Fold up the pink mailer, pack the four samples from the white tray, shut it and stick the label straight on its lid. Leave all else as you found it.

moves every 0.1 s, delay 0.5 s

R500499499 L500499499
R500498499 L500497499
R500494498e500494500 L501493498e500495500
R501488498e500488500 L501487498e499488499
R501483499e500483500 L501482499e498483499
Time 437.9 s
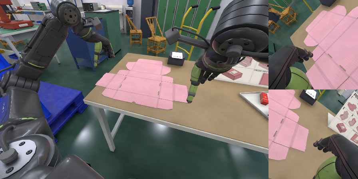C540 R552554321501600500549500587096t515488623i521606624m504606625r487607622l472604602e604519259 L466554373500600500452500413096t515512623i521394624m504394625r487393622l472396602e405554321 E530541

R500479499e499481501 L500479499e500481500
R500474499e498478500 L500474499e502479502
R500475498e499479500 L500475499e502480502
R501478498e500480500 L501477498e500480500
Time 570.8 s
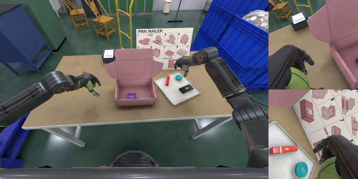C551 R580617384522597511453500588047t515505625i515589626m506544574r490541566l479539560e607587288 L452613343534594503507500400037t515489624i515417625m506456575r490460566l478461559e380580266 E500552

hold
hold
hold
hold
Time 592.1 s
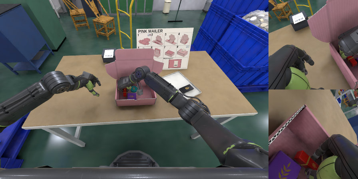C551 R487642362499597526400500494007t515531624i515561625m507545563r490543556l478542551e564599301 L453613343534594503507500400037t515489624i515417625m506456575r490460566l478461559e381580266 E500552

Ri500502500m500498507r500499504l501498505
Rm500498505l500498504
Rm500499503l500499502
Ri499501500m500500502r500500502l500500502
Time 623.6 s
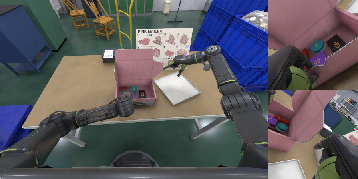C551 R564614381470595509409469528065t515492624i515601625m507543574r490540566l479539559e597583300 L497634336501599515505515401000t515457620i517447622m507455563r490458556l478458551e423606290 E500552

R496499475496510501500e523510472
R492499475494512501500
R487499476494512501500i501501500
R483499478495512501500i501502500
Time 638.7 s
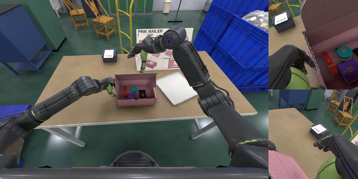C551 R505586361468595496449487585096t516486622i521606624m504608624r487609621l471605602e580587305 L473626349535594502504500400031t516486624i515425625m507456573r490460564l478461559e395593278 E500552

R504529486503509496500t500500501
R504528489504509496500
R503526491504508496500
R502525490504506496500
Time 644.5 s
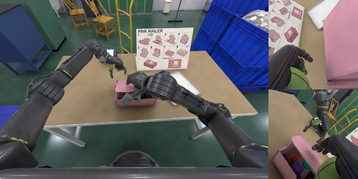C551 R502598329490598518452479585086t515495625i520595627m504598625r488599621l473601604e582598296 L480620378500599488407496464053t515500625i515406625m507456574r490460566l478461560e428575310 E500552

Ri500505498 L510525495
Ri500506498 L501523492
Rt500512502i500503499m500497500 L498513491e485512497
Rt501525502i500496501m500493500 L498503490e481507499
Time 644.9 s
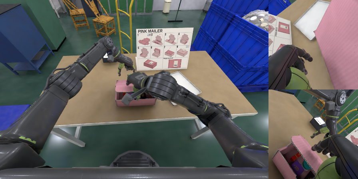C551 R502598329490598518452479585081t515500625i521594628m504597625r488599621l473595607e582598296 L492621380495600492401494485056t515502625i515405625m507456574r490460566l478461560e442571314 E500552

Rt501533500i500490502m500491500 L499500492
Rt500489498i500509498m500503500
Ri500509497
Ri500509497
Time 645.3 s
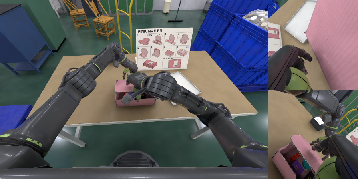C551 R501598329490598518452479585087t515495625i521595627m504598625r488599621l473595607e582598296 L497631379492600494400492495057t515502625i515404625m507456574r490460566l478461560e452571314 E500552

hold
hold
L499498497
R499498498t500504500i500506498m500499500 L498497496
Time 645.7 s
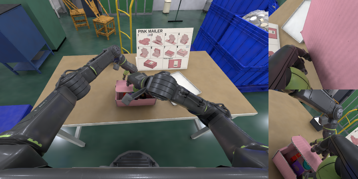C551 R502599329490598518452479585069t515511627i521595627m504594625r488599621l473595607e582598296 L497632377493600495400492495057t515502625i515404625m507456574r490460566l478461560e447573314 E500552

R498498498t500515502i500501500m500496500
Rt501526501i500494501m500493500
Rt500495499i501505498m500502500
Ri500504498 L500499498
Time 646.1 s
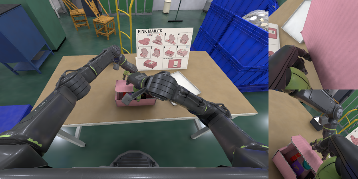C551 R502599329490598518452479585086t515495625i521595627m504598625r488599621l473596607e582598296 L497632377493600495400492495057t515502625i515404625m507456574r490460566l478461560e447573314 E500552

R500499500i500505498
R500499505
R500499510
R499500514501500500500
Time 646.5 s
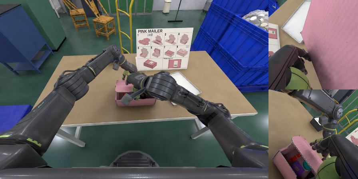C551 R501598329490598518452479585070t515509626i521594627m504594625r488599621l473596607e582598296 L496632377493600495400492495057t515502625i515404625m507456574r490460566l478461560e446574313 E500552

R499504515502500501500
R499510511504500502500
R500516506506500503500
R500519502507499504500
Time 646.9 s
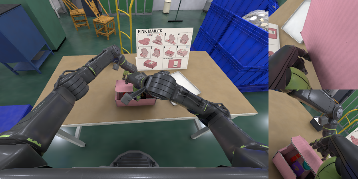C551 R501598330490598518452479585087t515496624i521598626m504598625r488599621l473596607e582598297 L496632377493600495400492495057t515502625i515404625m507456574r490460566l478461560e445574313 E500552

R501519501507498505500
R500519501507497505500
R500519501506497504500
R500518503506496503500
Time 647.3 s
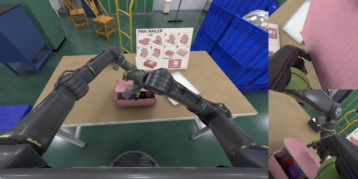C551 R501601336489597521452476585088t515496624i521598626m504599625r488599621l473596606e583598295 L496632377493600495400493495057t515502625i515404625m507456574r490460566l478461560e446574313 E500552

R499517507504495502500
R498517512502494501500 Li502501501
R498516517500494500500t498502501i501496501
R498516522497494498500t497504501 Lt504500500i506501501
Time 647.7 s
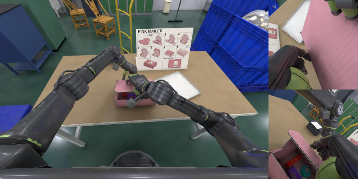C551 R501610338481593531451464579088t515496624i521598625m504599625r488599622l473596607e590605284 L496632377493600495400492495057t515502625i515404625m507456574r490460566l478461560e445574313 E500552

R497517523493494495500t496514503i503499501m501496501r500501500 Lt505498500i505504501
R497519518489495493500t496516503i503496502 Lt505490501i505512502m500500498r500499498l501500498
R497522510486495491500r500498501e497481524 Lt505482501i505519502m500500497r500500497
R497525507484494488500i503490504e495481525 Lt505487501i504515502m500500497l501499497
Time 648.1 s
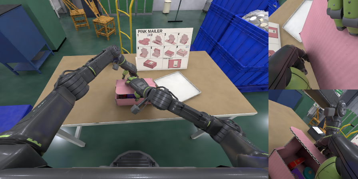C551 R499615341474590536447456572096t518491623i519604624m504601625r488599622l473596606e593606282 L495631378493600495401492493057t511502624i511403625m507456574r490460566l478461560e446573314 E500552

R497527507483494487500r501498501e491483523 Lt506495501i504508501m500500497r500500497
R497530506482494487500t494509501 Lt507502501i504503501m500500497r500500497l501500497
R498500501500500500500 L498500501500500500500m500500497r500500497l500500498
R500500501r501497501 Lm500500497r500500497l500500498
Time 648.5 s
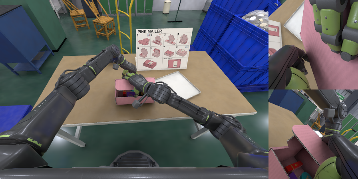C551 R498614347473590535444456570096t520494624i518616619m502609623r487602621l473596606e592602288 L495631379492600495401492491053t509499624i511406625m507456573r490460565l479461559e446573315 E500552

Rt497507501i502492504m501490502r500499500 Lm500500497l500499498
Rt501505501i500495502m500493501 Lr500499498
Rt502505501
Rr500499500 Lt503501500i502498500r499498499
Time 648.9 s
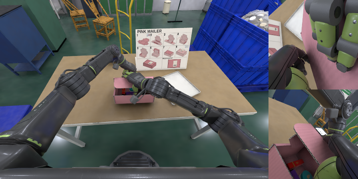C551 R497614348477593529441463572096t522496624i516619617m500612622r486605621l473596606e590600292 L494631380492600495401492491046t507493624i512409625m507456569r490460562l479460556e446573315 E500552

Rt500504501 Lt502503500i501497500m500500501r499499501
Lt502504500i501496500m500500502l500500501
R500505498 Li501496500m500500503r500501503l500500502
R500503493 Lt503503500i502496500m500500503r500501503l500501503
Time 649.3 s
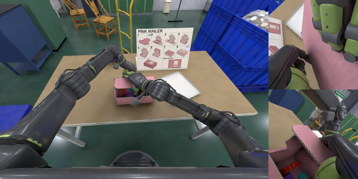C551 R498612347475590535444457571093t518501625i519613621m502606625r487601622l473596606e592602288 L495631380492600495401491489046t512495625i514412626m507456566r491460559l479460553e447572314 E500552

R500499489 Lm500500503r500501503
R500495485 Lt502497500i502502500
R500492481i500496502r500499500 Lt501492500i501507500m500500499r500499499l501499499
R500490480t501503500i500498501 Lt501488500i501511500m500500497r500500497l501499498
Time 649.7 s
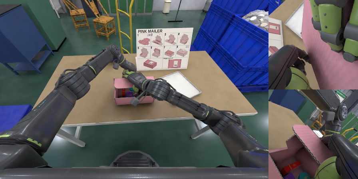C551 R498612347475590535444457571094t520501625i518613620m502606624r487600622l473597606e592601288 L495631380492600495401492490049t512497625i513410626m507456566r490458559l479459553e447572314 E500552

R501487479t496501500i502498501m501497500 Lt500507499i500493499m500500503r500500502l501500502
R502485479t496502500i502496502m501497500r500499500 Lm500500506r500501505l500500503
R501485479t496502500m501497500
R500490486i500497501m500497500r500499500 Ll500500502
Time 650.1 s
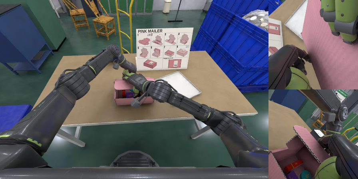C551 R498611343476591533443459571088t519503626i519609622m502603625r487600622l473597606e593601287 L495631379492600495401492490051t514498625i515409626m507456570r490460562l478461556e447573314 E500552

Rt499489499i500494501m500502500
Ll500501501
R500498498
R500493494503501501500 L498499499500499500500
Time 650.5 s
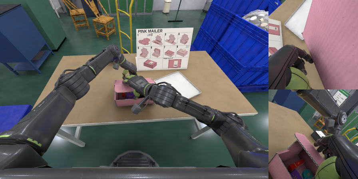C551 R499607334476592532442461571081t516506626i521606624m504598625r487599622l473597606e594601287 L495631379492600495401492491051t515498625i515407626m507456572r490460563l479460557e447573314 E500552

R500488490505502502500 L497498500500498500500
R500489488503502502500
R500491488
R500495492 L499499499
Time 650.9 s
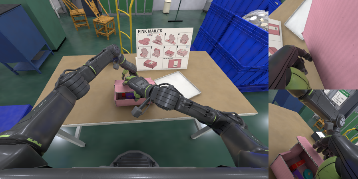C551 R499604331476592531442461571085t515499625i521599625m504598625r487599622l473597606e593601287 L495631379492600495401492491057t515502624i515405625m507456574r490460566l479460559e447573314 E500552

hold
hold
hold
R499500501499500499500t501497500i500502500m500502500r500502500l500503499 L499499496
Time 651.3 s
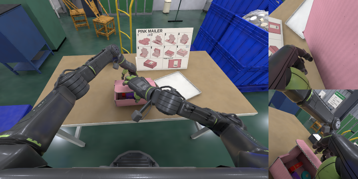C551 R499600328475590536445456571088t514496625i521599625m504599625r487599622l473597606e593602286 L495631380492600495401492489057t515502624i515405625m507456574r490460566l478461559e446573314 E500552

R498500503498501498500t501494499i500505500m500505500r500506500l499505497 L497499495500501499500
R498501504497502498500 L496500495499501499500
R498502505496502498500t500495498i500505498m500506499r500506500l500505497 L496500495499501499500
R498503505495502497500i500503499l500503499 L498499495
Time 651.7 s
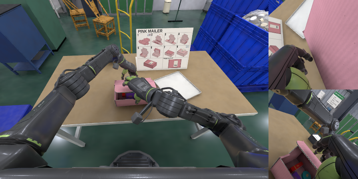C551 R499599326475590536445456571088t514496625i521599625m504599625r487599622l473597606e592602286 L494631380492600495401492489057t515502624i515405625m507456574r490460566l478461559e446572314 E500552

R498502505495502497500t500497499i500504499m500504499r500504499l500504498 L499499497
R498502506496502497500t500495498i500504498m500505499r500504498l500504497
R499502506496502497500t500497499i500502499m500503499l500503498
R498502505496502498500t500494497i500508496m500506497r500505497l500504497
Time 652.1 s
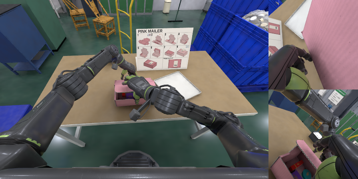C551 R499600328478592533445460574096t515490624i521604625m504603625r487604622l472602603e591602288 L494632379493600494401492490057t515502624i515405625m507456574r490460566l478461559e445573314 E500552

R498502505496502498500i500510495l500506496
R498503506496502497500t500493496i500510494m500506496r500506496l500507495
R498502506496502497500t500498498i500505496m500502498r500503498l500504497
R499501504496502498500t498495497i500507495m500505497r500505496l500505496
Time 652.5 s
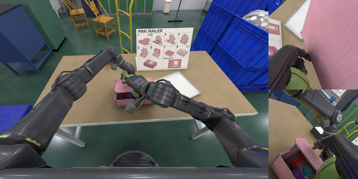C551 R498602330483595527446468578096t515486622i521607624m504609624r487610620l472606601e587600292 L493632378493600494401493490057t515502624i515404625m507456574r490460566l478461559e443574313 E500552

R499501503497501499500
hold
Rt501499499
hold
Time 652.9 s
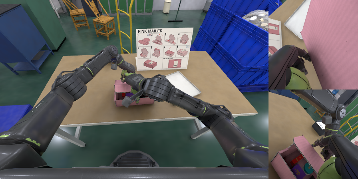C551 R498604333487597521447476581096t516479619i521613621m504615620r487615617l472612597e584599294 L493632378493600494401493490057t515502624i515404625m507456574r490460566l478461559e443574313 E500552

R500499499
hold
hold
R500500503
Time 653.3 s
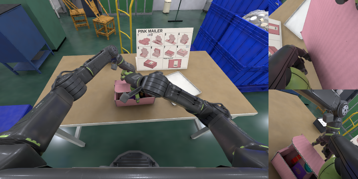C551 R498604334489598517448479583096t514475616i521619617m504619618r487619613l472616594e582598296 L493632378493600494401493490057t515502624i515404625m507456574r490460566l478461559e443574313 E500552

R499502508
R499503511
R498505512502499500500
R499508511504497499500
R499512508506495499500
R499514506507494499500
R500514505508493500500
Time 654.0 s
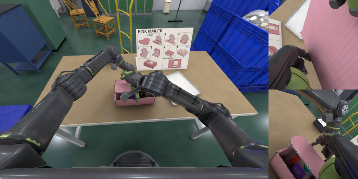C551 R498605336489598517448479583096t515475616i521619617m504619618r487619613l472616593e582598296 L493632378493600494401493490057t515502624i515404625m507456574r490460566l478461559e443574313 E500552

R501513505509492500500
R501513504509492500500t497500500
R501511503509491499500e514499493
R501509503509490499500e514496495 Li503500500
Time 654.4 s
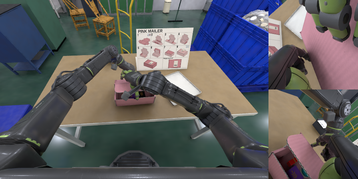C551 R497609342489597523443475578096t516475616i521619617m504619618r487619613l472616593e584599294 L493632378493600494401493490057t515502624i514404625m507456574r490460566l478461559e443574313 E500552

R501507502508490498500t496501500i501499500
R502506501507490497500 Li503500501
R501505501506489496500i502497501 Li503500501
R501505501506488495500t494501500i503496502
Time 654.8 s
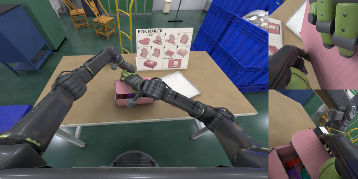C551 R496614343487594532436467569096t517475616i521619617m504619618r487619613l472616593e588601291 L493632378493600494401493490057t515502624i513404625m507456574r490460566l478461559e444574313 E500552

R500506500505489493500 Li504501500
R500506500505489492500t492501500i505495503
R500505500504490492500t491501500 Li504499500
R500504500502492493500t490502500i506494504 Li503498500
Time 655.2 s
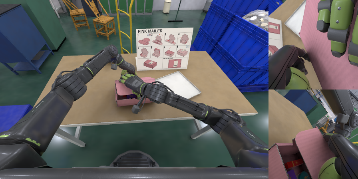C551 R497617345484590542426461555096t518475616i519621615m504619618r487619613l472616593e593599289 L493632378493600494401493489057t515502624i514404625m507456574r490460566l478461559e443574313 E500552

R500502500501495495500t491502500i506494504 Li503497500
R500502499t489502500i507493504
Rt490502500
Ri508492504
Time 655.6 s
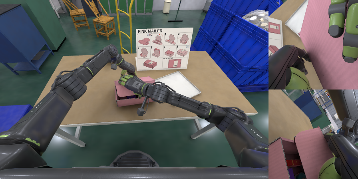C551 R497618345484587547417462541096t519474615i517621614m504619618r487619613l472616593e596596290 L493631379493600494401493489056t515502624i515406626m507456574r490460566l478461559e443574313 E500552

Ri508492505 Li502498500
Ri509491505
Ri509490505
Ri509490505
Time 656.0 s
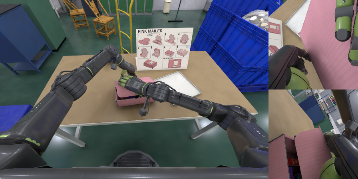C551 R497619345485586549414464536096t518475615i517621615m504619618r487619613l472616593e597594290 L493631379494600494401493489057t515502624i516405626m507456574r490460566l478461559e443574313 E500552

Rt492501501i508490505
Ri507491504 Li501498500
Rt492501501i505493503
Ri503497501
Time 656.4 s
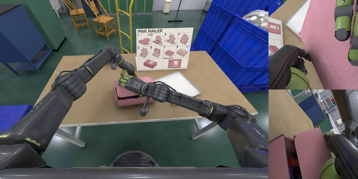C551 R497619346484586549414464536096t517475615i519621615m504619618r487619613l472616593e597594290 L493631379494600494401493489057t515502624i516404626m507456574r490460566l478461559e443574313 E500552

Ri503499500
R499500499500498498500i502500499 L500498497500500500500i501500499
R498500499500496499500t494502500i502501499 L500498497500498500500
R497499500500495499500i501502500 L499499497500497500500
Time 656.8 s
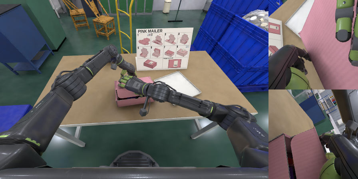C551 R497619345485586549413465535096t514475615i525614619m504619618r487619613l472616593e597594291 L493632378494600494401493490058t515502624i516403626m507456574r490460566l478461559e443574313 E500552

R497499500500494499500i500502500 L499499498500497500500
R497499500501495499500t496502500i499502500 L499499498500497499500
Rt498501500i499501499
Rt499501500i498501499 Li500499500
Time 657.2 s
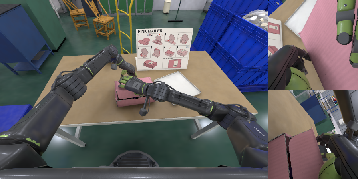C551 R497619345486586548413466535096t513475616i526613619m504619618r487619613l472616593e597594291 L493632378493600494401493489057t515502624i515404626m507456574r490460566l478461559e443574313 E500552

Ri497501499
Rt499501500
R499499499500499500500t499500500
Rt499500500 Li501499501
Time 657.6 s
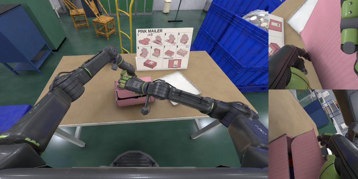C551 R497620346483586547410467530096t512476616i525617618m504619618r487619613l472616593e598591292 L493632378494600493402493484057t515502624i516404625m507456574r490460566l478461559e440575313 E500552

Rt499500500
Rt500501500
Li501501500
R499500500499501499500t499500500
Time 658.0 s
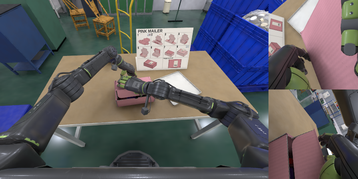C551 R497620346484586547410467529096t513476616i522618617m504619618r487619613l472616593e598591293 L493632378494600493402493484057t515502624i515404625m507456574r490460566l478461559e440575312 E500552

R499501501498502498500t499500500
R499502502497503496500 Li501500500
R501503502496504495500
R501503502496504496500 Li502501500
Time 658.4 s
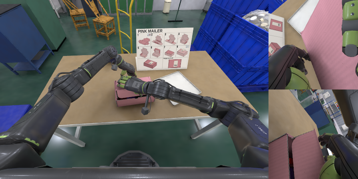C551 R497620346483587547410467529096t514475616i522618617m504619618r487619613l472616593e598591293 L493632378494600493402493484058t515502624i515402626m507456574r490460566l478461559e440575312 E500552

R501503502495505496500
R501503503495505495500i500498501
R502503503495505496500t496500501
R502503503495505496500i500496502
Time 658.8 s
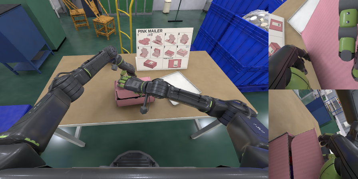C551 R497621346489589544410473534096t516475615i521619616m504619618r487619613l472616593e595590295 L493632378494600493402493484057t515502624i515404625m507456574r490460566l478461559e440575313 E500552

R502503503494504496500t495501501 Li501500500
R503504502495504497500t495501500i501494503
R503504502496503497500
Ri502492505
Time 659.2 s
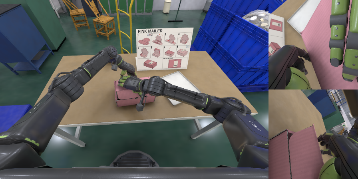C551 R498622347497592539411479541096t517475615i521621615m504619618r487619613l472616593e593590297 L493632378494600493402493484057t515502624i515405625m507456574r490460566l478461559e440575313 E500552

Rt496502500i502491505
Ri501490505
Ri501489506
R502504500498501497500t496502501i501488506 Li501500501
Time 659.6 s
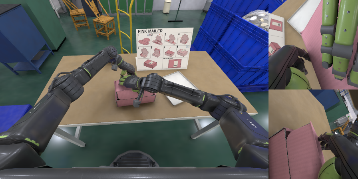C551 R498623348502595532414485549096t516474616i520623614m504619618r487619613l472616593e590589299 L493632378494600493402493484057t515502624i515404625m507456574r490460566l478461559e440575313 E500552

R503505500496501497500
R504506501494502496500i501487506
R505508502493503495500t497503501i501486506
R506509501491504494500i501485506 Li502501500
R508511500489504494500i501484507
